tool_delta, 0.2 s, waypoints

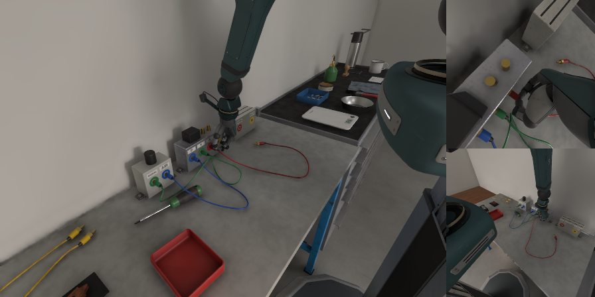R -32 459 695, -45 79 -40, 50 60 62, 0, tips 18 37 107, 18 56 109, 7 44 63. Base. Camera 504, -1 54 84, 100 2 0

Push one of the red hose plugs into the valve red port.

R497501502500500500500t505529477i508471475m500500500 B500500500
